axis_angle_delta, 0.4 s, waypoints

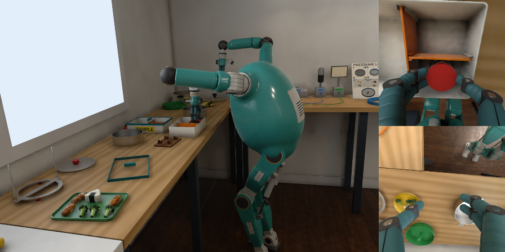R 398 -388 244, 8 3 -100, -34 94 0, 70, tips 0 -44 146, 12 43 147, -12 43 147. L 355 110 57, -1 0 -100, 20 -98 -1, 51, tips 0 35 145, 12 -33 147, -12 -33 146. Base. Camera -521 1713 507, 49 -84 -26, -87 -49 -7

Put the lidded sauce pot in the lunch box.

right position: 0.0 0.0 0.0; gripper: 7.0; thumb: 0.0 0.0 0.0; index: 0.0 0.0 0.0; middle: 0.0 0.0 0.0
left position: -0.1 0.0 -0.9; rotation: -0.18 -0.84 0.52 0.1; gripper: 3.6; thumb: 0.0 -1.4 -0.3; index: 0.0 1.1 -0.2; middle: 0.0 1.1 -0.2
base: 0.0 0.0 0.0
